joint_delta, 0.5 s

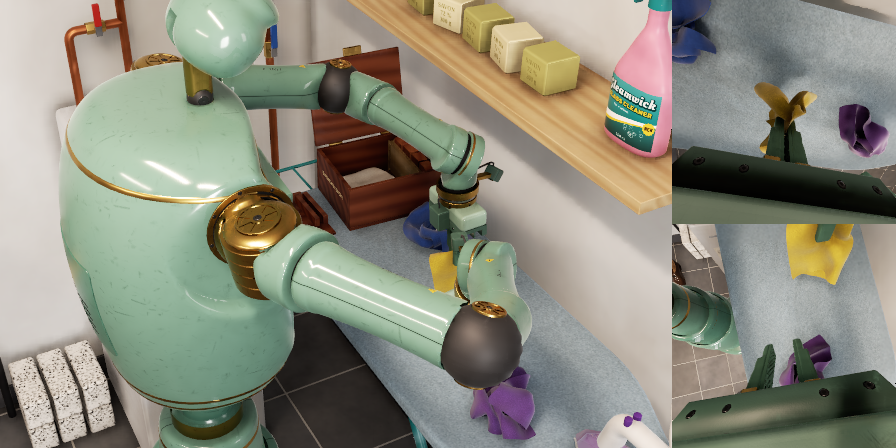R joints 105 67 -122 128 -106 52 -51, 373 -208 1008, 13 43 -89, 99 3 15, 26. L joints 84 2 -89 81 111 -107 113, 454 -53 1013, 6 -1 -100, 1 -100 1, 3. Torso joints 403. Base. Camera -268 -1173 2016, 33 75 -58, 91 -41 -1

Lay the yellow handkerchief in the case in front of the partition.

R500499500500499500501500 L506514500521501499507497
